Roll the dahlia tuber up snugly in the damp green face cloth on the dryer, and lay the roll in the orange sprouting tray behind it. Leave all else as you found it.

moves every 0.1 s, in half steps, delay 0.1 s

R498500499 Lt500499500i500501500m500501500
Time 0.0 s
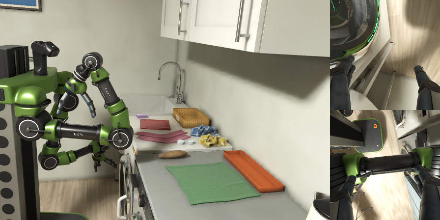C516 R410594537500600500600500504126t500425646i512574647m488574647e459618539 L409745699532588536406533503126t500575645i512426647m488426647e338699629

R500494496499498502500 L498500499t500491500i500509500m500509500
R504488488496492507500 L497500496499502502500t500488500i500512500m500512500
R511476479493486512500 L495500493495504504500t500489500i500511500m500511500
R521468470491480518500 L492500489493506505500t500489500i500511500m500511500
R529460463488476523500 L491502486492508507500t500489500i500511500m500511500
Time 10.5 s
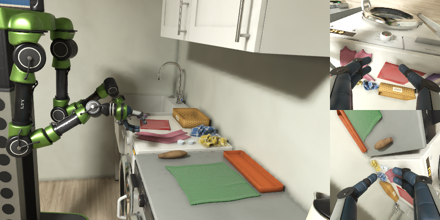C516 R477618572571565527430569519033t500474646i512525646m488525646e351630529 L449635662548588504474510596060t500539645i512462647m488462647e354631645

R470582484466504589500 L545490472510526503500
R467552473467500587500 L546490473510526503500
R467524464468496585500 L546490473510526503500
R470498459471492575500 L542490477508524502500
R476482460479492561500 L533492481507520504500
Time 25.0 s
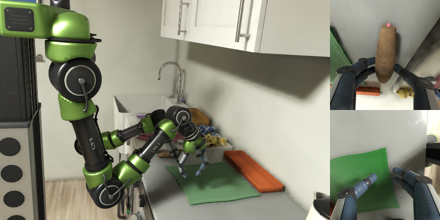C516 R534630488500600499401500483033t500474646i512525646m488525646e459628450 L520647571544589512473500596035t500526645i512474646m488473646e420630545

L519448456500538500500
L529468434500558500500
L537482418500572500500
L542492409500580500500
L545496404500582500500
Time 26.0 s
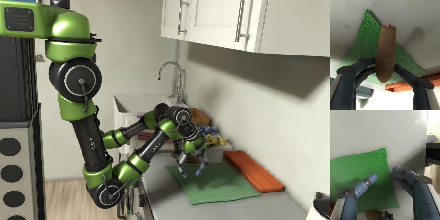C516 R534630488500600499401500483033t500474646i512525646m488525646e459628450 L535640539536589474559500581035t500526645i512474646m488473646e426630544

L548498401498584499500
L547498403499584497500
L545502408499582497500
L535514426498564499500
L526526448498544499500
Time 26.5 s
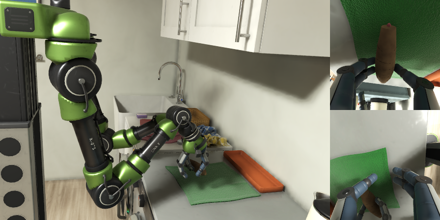C516 R534630488500600499401500483033t500474646i512525646m488525646e459628450 L544640520516589458593500536035t500526645i512474646m488473646e439627542

L513540471
L505546487
L500538496
hold
L497508501
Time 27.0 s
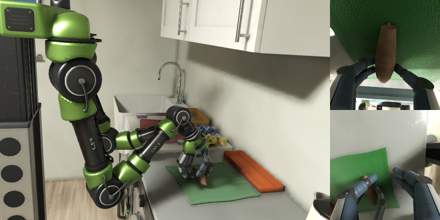C516 R534630488500600500401500483033t500474646i512525646m488525646e459628450 L546648515510589456597500523035t500526645i512474646m488473646e442626542

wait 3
Lt500495499i500504499m500504499
Lt500501500i500501500m500501500
Lt500502500i500498500m500498500
Lt500502500i500497500m500497500
Lt500503500i500496500m500496500
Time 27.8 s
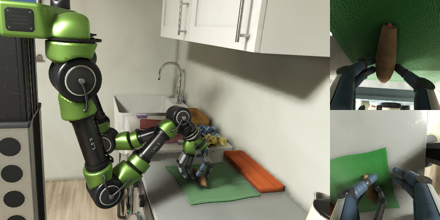C516 R534630488500600500401500483033t500474646i512525646m488525646e459628450 L546648515510589456597500523039t500528645i512472646m488472646e441626542

Lt500506500i500495500m500495500
hold
Li500497500m500497500
Li500498500
hold
L494482506t500501500
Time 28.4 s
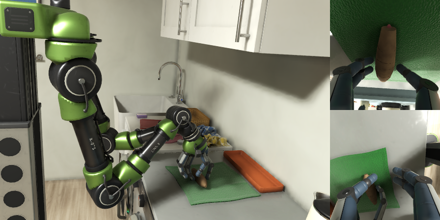C516 R534630488500600500401500483033t500474646i512525646m488525646e459628450 L546648515510589456597500523050t500534645i512467646m488467646e441626542

L486454518
R501506498 L473436533506498501500t500496500i500505500m500505500
R504520497 L458436545516496504500
R507534495 L439456556531490510500
R508544493 L420480564546486516500t500496500i500505500m500505500
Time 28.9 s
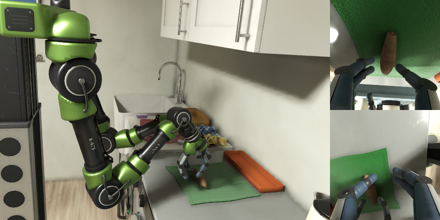C516 R534632488500600500401500483033t500474646i512525646m488525646e459628449 L542640520510591460597500524044t500531645i512470646m488470646e441626543

R509546491 L411500568556482519500t500496500
R509548491 L410512567559480520500t500499500i500500501m500499500
R509546491 L421524558551482518500t500497500i500502500m500502500
R511546492 L444538541535488512500t500498501
R508538493501498498500 L467540523t500498500i500503499
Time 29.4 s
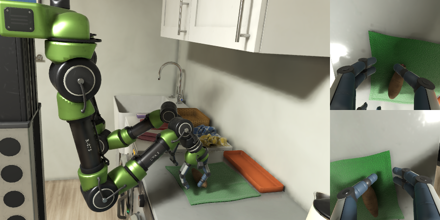C516 R537641486500600499401500483033t500474646i512525646m488525646e455629447 L526641534502600494593500536037t500527645i512473647m488473646e435628541

R505524496 Lt500501500i500501500m500500501
R501512498 Lt500500501m500500501
Lt500500501
Lt500499500m500501499
hold
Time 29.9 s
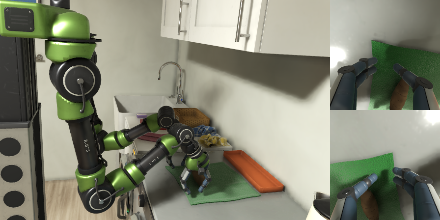C516 R538646485500600500402500482033t500474646i512525646m488525646e453630445 L523645536500600500593500537034t500526646i512475647m488475647e430629541

hold
hold
R497498501
R499498502
hold
R499498502
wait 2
R497504501 L496504500
R500514500 L494514499
R500524500 L490522497
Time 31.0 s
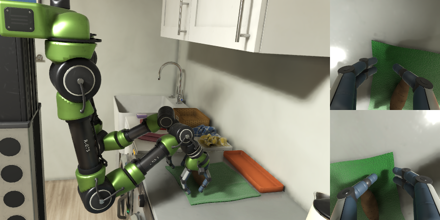C516 R538646486500600500402500482033t500474646i512525646m488525646e453630445 L523646536500600500593500537033t500526645i512475647m488475646e430629541

R500528500 L488526496
R500526500 L488524496
R500520500 L492518498
R500514500 L494508499
R498510499
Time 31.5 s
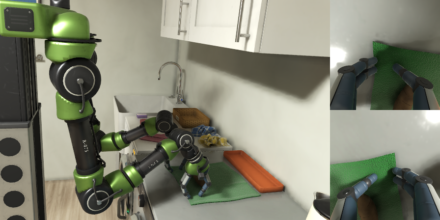C516 R538651486500600500402500482033t500474646i512525646m488525646e452630444 L522650535500600500593500537033t500526645i512475647m488475646e427629542

R498508499 L498502499
Rt500499500 L500504500
R498506499 L500506500
R498504499 L500506500
Rt500504500i500496500m500496500 L498506499t500495500i500505500m500504500
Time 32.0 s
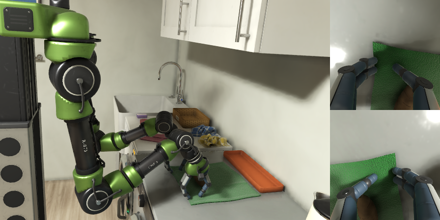C516 R538651486501600500402501482033t500474645i512525646m488525646e451630444 L521651535500600500593500537033t500526645i512475647m488475646e427629542

hold
Rt500504500 Lt500495500i500505500
Rt500504500i500496500m500496500 Lt500495500i500505500m500504500
Rt500504500 Lt500495500
Rt500504501i500496501m500496501 Lt500495500i500504500m500504500
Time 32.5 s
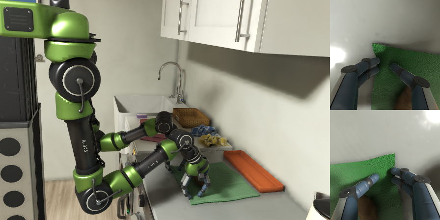C516 R538651486501600500402501482025t500479645i512520646m488520646e452630444 L522651535501600500593500537022t500520645i512481646m488480646e427629542

Rt500504501i500496501m500496501 Lt500495500i500504500
Rt500505500i500496500m500496500 Lt500495500i500504500m500504500
Rt500506500i500495500m500495500 Lt500495500i500504501
Rt500506500i500495500m500495500 Lt500495500i500504501m500503501
Rt500506500i500495500m500495500 Lt500495500i500504500m500503501
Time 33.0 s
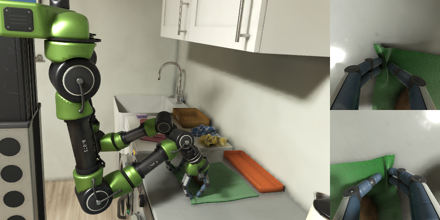C516 R538651486501600500402501482013t500485646i512515647m488515647e452630444 L522651535501600500593499537011t500513645i512486647m488485646e427629542

Rt500506500i500495500m500495500 Lt500495500i500505500m500504500
Rt500506500i500495500m500495500 Lt500495500i500505500m500505500
Rt500506500i500495500m500495500 Lt500495500i500505500m500505500
Rt500504500i500495500m500495500 L497504501t500499500i500506500m500505500
Rt500501499i500494499m500494499 Li500507499m500506499
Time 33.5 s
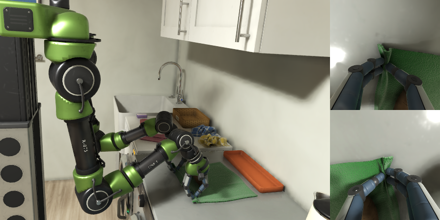C516 R538651486501600500402501482002t500491647i512509647m488510647e452630444 L522651535501600500593499537002t500509646i512490648m488489647e427629542

R498504499i500493499m500493499 Li500502499m500506499
Ri500493499m500493499 Lt500499499m500506499
Ri500498499m500493499 L499504502m500506499
Ri500497499m500497499 Lm500506499
R498506499t500509497i500493497m500493497 Lt500498499m500502499
Rt500515493i500488495m500489494 Lt500492497i500506498m500506497
R498504499t500518491i500485493m500486493 Lt500486494i500511496m500510495
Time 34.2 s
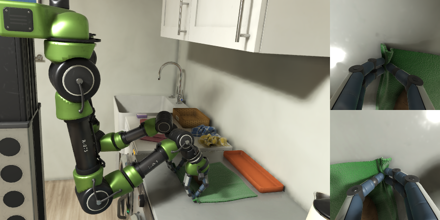C516 R538651486501600500402501482000t500490646i512506647m488506647e452630444 L522651535501600500593500537001t500510646i512491647m488493647e427629542

L497504501t500483492i500514494m500514494
hold
Lt500484492
L497504501m500513494
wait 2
R479500493 L478500495
R461496488 L458496489
R444494481 L440492484
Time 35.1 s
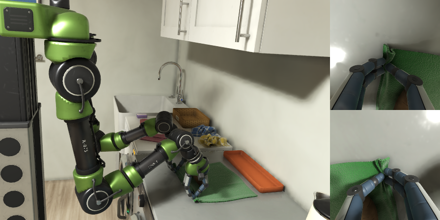C516 R538651486501600500402501482000t500490646i512506647m488505647e451630444 L521651535501600500593500537000t500509645i512492647m488494647e426630542

R438490480499502502500 L434488483502498501500
R438486480 L436486484
R446484482 L446482487
R465476488 L470474493501500503500
R487468495 L496464500
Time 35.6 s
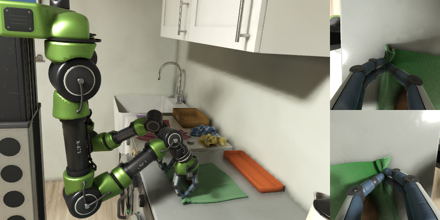C516 R527649482500600500401500483000t500490646i512506647m488505647e443631440 L510649532501600500593499538000t500509645i512492647m488494647e417631543

R512458502501500503500 L525458509498500504500
R534456509499500506500 L544456515496500507500
R550458513498500512500 L560462519495500513500
R563466518497500519500 L570468522493500517500
R569480519495500527500 L576482523492500523500
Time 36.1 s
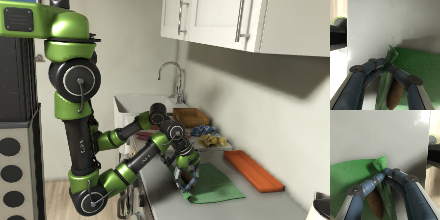C516 R529642483497600500401497483000t500490645i512506647m488505647e450630443 L514642533497600499593504538000t500509645i512492647m488493647e427629541

R574494519494500533500 L578494524489500528500
R569508519494500533500 L574508523488500530500
R563518518495500531500 L566520521487500529500
R556528514495500527500 L558530519489500526500
R548532512497500523500i500487494 L550532517490500522500i500512494
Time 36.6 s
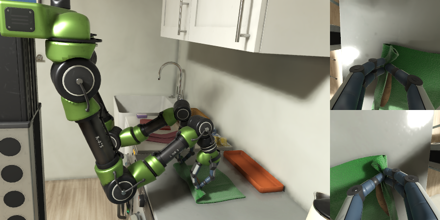C516 R543641487476597496404476484000t500491645i512506647m488505647e471624453 L529641537478597492590524537000t500509645i512492647m488493647e449623541

R532524508499500515500t500510495i500493496m500493496 L535524512492500514500t500491495i500507496m500507496
Rt500498499i500504499m500505499 L519514508t500503499i500497499m500496499
R504506500t500490500i500512499m500512499 Lt500511501i500490500m500489500
Rt500488501i500513500m500513500 Lt500512501i500489500m500488500
Lt500510501m500490500
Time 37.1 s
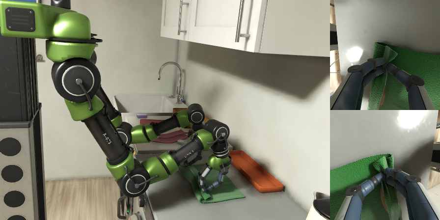C516 R549645489466594495408465484004t500488645i512510646m488510646e479620456 L536646540467594487587535535005t500512644i512489646m488489646e458618543

Rt500496500i500505500m500505500 Lt500504500m500496500
Ri500501500m500501500 Li500499500
R497496501499500497500 L498496499501500498500t500504500i500495500m500495500
R493474501502500488500 L494474494507500488500t500513500i500487500m500487500
R486452504505500473500t500503500i500496500m500497500 L490450488510500473500t500520500i500479500m500479500
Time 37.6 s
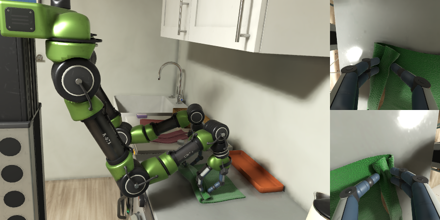C516 R549645489467594494407466484023t500479645i512519647m488519646e479620456 L536645540468594487587534535027t500523645i512479646m488479646e458618543

R480444512510498460500t500504500i500495500m500496500 L487442470511502458500t500520500i500480500m500480500
R474450523516498449500t500504500i500495500m500496500 L484448453510504447500i500486500
R470468534522496442500t500504500i500495500m500496500 L481466433506506438500
R468484542527494437500t500504500i500495500m500496500 L481480417503510431500
R467494548529492434500t500504500i500495500m500496500 L481488408500512428500
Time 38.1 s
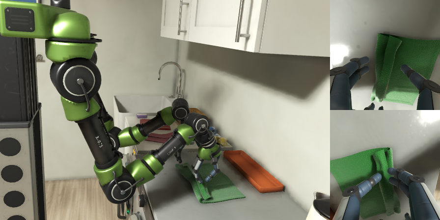C516 R546637493497600503402497481012t500484645i512513647m488515646e468625453 L534637532500600494594502535070t500545645i512457647m488457646e447624540

R465498552531492433500t500504500i500495500m500495500 L481492408499512429500
R465500552531492433500t500504500i500495500m500495500 L484494432499510447500
R466502550530492435500t500504500i500495500m500495500
R476502537524494451500t500504500i500496500m500495500 L497498485
Rt500504500m500495500
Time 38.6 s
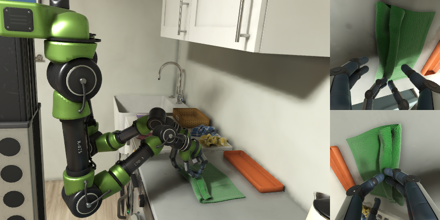C516 R541637503540589523412544481000t500490645i512506647m488508647e443631440 L532635518536593493590468529071t500545645i512456646m488457646e425630540

R493500510t500501500m500499500
Rt500504498i500495498m500497498 L498500499
Rt500509495i500491496m500493496
Rt500514493i500488494m500489495
R498498499t500511495i500491496m500492497
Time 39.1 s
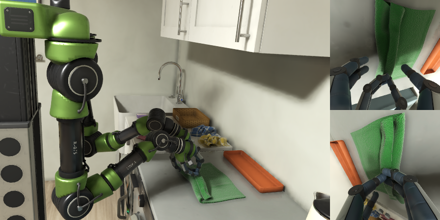C516 R540637505546584528417552482000t500495644i512502646m488503645e437631436 L533635518536593492590467529071t500545645i512456647m488457646e424630540

Rt500503499i500497499m500498500
R502506501498500499500t500499501i500499500m500501501 L498504499
R504518502498498499500i500499500 L497512501501500498500
R504526502i500500499 L497518501
R504530502 L497522501
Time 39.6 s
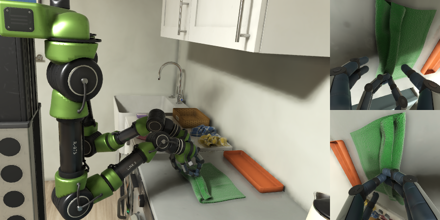C516 R541638505546584527417552481000t500494645i512503646m488504646e437631436 L533636518537593493590467528071t500545645i512456646m488457646e424630540

R510524503t500504499i500496499m500497499 L508524502
R521516507t500509496i500492497m500493497 L524526506
R541512513t500513493i500490496m500491496 L537526511
R562512520i500491496 L544526515
R577512525 L546526516
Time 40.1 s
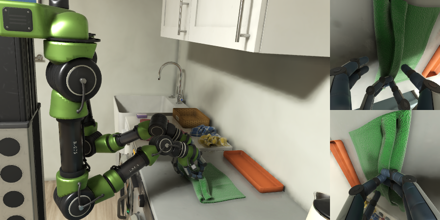C516 R546641507547584528417553481000t500495644i512499645m488499644e441631438 L537642519537593493590466528071t500545645i512456647m488457646e425630540

R585514527 L548524517
R584512525 L544520515
R577512521 L544512512
R562500515i500492496 L536504510
R542474511m500495497 L529500509
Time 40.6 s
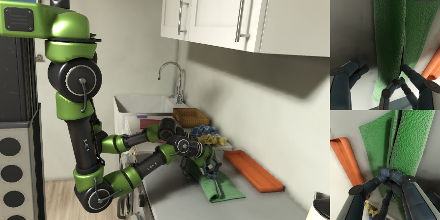C516 R561642512546584528417552481000t500495644i512500645m488499644e451630446 L546646522537593493590467528071t500545645i512456646m488457646e430629540

R508458502t500512494 L520498506
R464450490
R429472480
R414506474
R427530479
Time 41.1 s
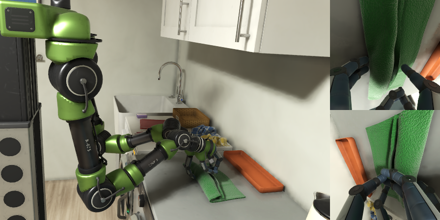C516 R558637510547584527417552481000t500496644i512500645m488500645e453630447 L549646523537593493590466528071t500545645i512456646m488457646e433628539

R455536487t500509496i500495497m500495498
R490530497t500502499i500500499m500501500
R520518506t500500501i500500501m500502501
R549510515t500505498i500496498m500498499 L508500502
R572510523t500511494i500491496m500494497 L525498509
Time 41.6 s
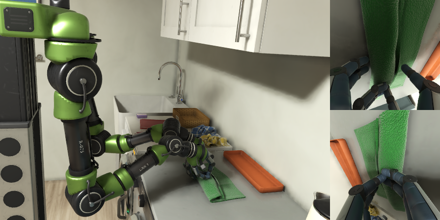C516 R554642509547584528417553480000t500494645i512501646m488501645e445631442 L549646522537593493590466528071t500545645i512456647m488457646e433628539

R591510528t500513493i500491495m500493497 L541498513
R601512531i500492496 L552500517
R602516530m500495498 L554500518
R597526527 L552500517
R579514522 L545498513
